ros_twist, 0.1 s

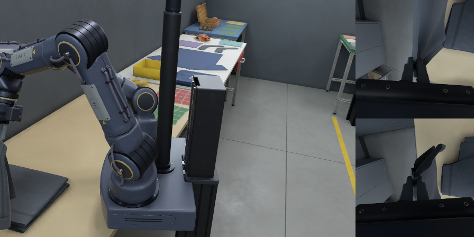R 648 96 1121, 14 39 -91, -32 -85 -42, 7. L 449 168 1122, 14 41 -90, -31 -85 -43, 6. Base. Camera 22 1027 1633, -8 -90 -42, -100 5 8

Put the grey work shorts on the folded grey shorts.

right_twist: {linear: {x: -0.008, y: -0.011, z: -0.041}, angular: {x: 0.02, y: -0.02, z: -0.01}}
right_gripper: {position: 0.005}
left_twist: {linear: {x: -0.007, y: -0.012, z: -0.041}, angular: {x: 0.00, y: 0.00, z: 0.00}}
left_gripper: {position: 0.004}
cmd_vel: {linear: {x: 0.000, y: 0.000}, angular: {z: 0.00}}
